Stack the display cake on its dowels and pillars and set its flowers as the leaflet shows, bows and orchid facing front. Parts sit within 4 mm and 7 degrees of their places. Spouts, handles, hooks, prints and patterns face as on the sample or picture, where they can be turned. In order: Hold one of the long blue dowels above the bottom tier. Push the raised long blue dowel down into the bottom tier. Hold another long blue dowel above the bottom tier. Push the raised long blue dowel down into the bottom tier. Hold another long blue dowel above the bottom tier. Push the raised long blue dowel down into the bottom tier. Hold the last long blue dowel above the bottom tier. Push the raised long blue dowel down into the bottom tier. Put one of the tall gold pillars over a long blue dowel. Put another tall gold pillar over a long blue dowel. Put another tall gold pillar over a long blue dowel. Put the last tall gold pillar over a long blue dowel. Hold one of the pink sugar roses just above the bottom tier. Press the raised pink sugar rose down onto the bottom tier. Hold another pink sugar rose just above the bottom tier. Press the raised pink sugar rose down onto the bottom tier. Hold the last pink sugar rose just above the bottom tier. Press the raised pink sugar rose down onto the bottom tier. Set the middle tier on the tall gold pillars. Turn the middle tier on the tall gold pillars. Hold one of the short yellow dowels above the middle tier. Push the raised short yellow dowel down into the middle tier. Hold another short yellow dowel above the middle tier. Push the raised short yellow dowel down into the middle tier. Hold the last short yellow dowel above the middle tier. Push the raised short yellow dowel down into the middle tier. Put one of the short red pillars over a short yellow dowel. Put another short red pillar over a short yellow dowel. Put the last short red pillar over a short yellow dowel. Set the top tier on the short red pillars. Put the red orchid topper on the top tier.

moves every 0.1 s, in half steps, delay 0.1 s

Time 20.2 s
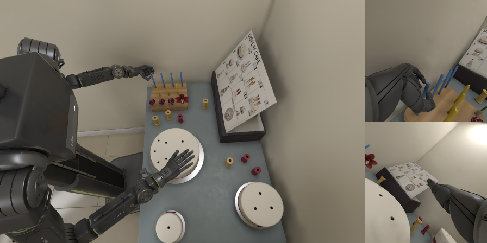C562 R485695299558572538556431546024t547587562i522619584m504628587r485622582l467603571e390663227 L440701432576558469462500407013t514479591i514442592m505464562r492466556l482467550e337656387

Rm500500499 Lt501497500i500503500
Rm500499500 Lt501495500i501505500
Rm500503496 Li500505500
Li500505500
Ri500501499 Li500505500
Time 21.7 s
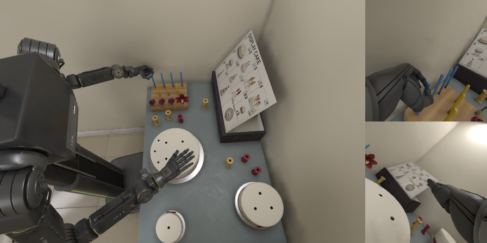C562 R485695299558572538556431546024t547587562i522621581m504625590r485622582l467603571e390663227 L440701432576558469462500407000t515471590i516455592m506464560r492466553l483467548e337656387

Rm500503496 Lm500500497r500500498l500500498
Li500507495r500500498l500500498
Rm500499500
Rm500503497 Lt500495498i500505497m500500498r500500499
Lt500498499i499502499m500500499
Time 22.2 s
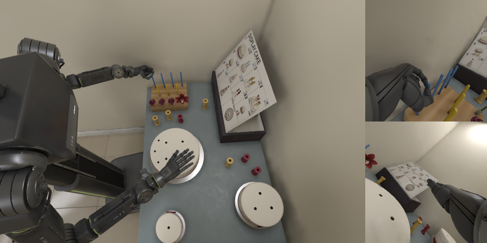C562 R485695299558572538556431546024t547587562i522621581m504625591r485622582l467603571e390663227 L440701432576558469462500407000t515471590i518455592m506464556r492466550l482467545e337656387

Lt500501500i500499500m500500501r500500501l500500501
Rm500500499 Lt500502500i500499500
Rm500500499 Lt500502500i500498500
Rm500500499 Lt500502500i499498500
Rm500499500 Lt500505500i499493499m500500501r500500501
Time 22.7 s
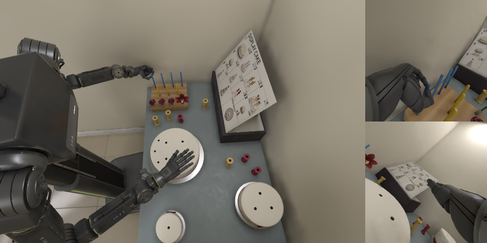C562 R485695299558572538556431546024t547587562i522621581m504626589r485622582l467603571e390663227 L440701432576558469462500407003t514473590i516452593m506464557r492466551l482467546e337656387

Rm500503496 Lt500504500i499493499m500500503r500500502l500500501
Lt500501500m500500504l500500502
Li499498500m500500504r500500502l500500502
Lr500500502l500500502
L502498499
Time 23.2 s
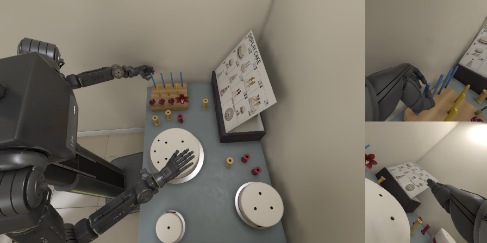C562 R485695299558572538556431546024t547587562i522621581m504626589r485622582l467603571e390663227 L440701432576558469462500407009t514476590i515445592m506464561r492467554l482467549e337656387

Lr500500501l500500501
L503498497m500500501r500500501
L501500498
hold
Rm500499500
Rm500503496
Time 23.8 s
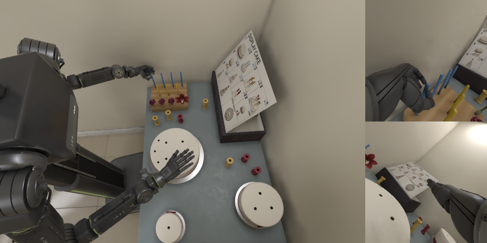C562 R485695299558572538556431546024t547587562i522621581m504626589r485622582l467603571e390663227 L441701432576558469462500407009t514476590i515445592m506464562r492467555l482467549e338657386

Lt500498500i500503500
Lt500495500i500505500
Rm500503496 Li501505500
Li501505500
Rm500499500 Li501505500
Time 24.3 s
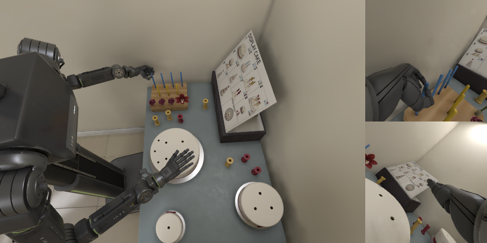C562 R485695299558572538556431546024t547587562i522621581m504626589r485622582l467603571e390663227 L441701432576558469462500407003t514472590i515449592m506464562r492467555l482467550e338657386

Rm500503497 Lt500499500i500505500
Lt501501499i500501499
Lt501498498i501502497m500500499r500500499
Rm500500499 Lt501495497i501504496m500500497r500500498l501500498
Rm500500499 Li501505497r500500497
